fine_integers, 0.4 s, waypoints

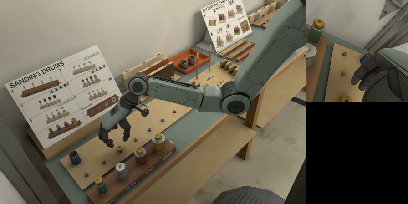R 508 427 83, 1 1 -100, 43 90 1, 39, tips 20 27 148, 31 85 150, 8 85 150, -13 50 73. Base. Camera -126 736 815, 60 -49 -63, -68 -72 -9
50805,42680,8319,6868,30598,172,3930,1964,2682,14845,3090,8542,15018,768,8501,14951,-1334,4986,7303,0,0,0

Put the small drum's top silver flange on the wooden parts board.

43609,47322,12609,6862,30649,-31,3927,1962,2719,14828,3089,8621,15011,765,8557,14948,-1333,4875,7864,11,0,1
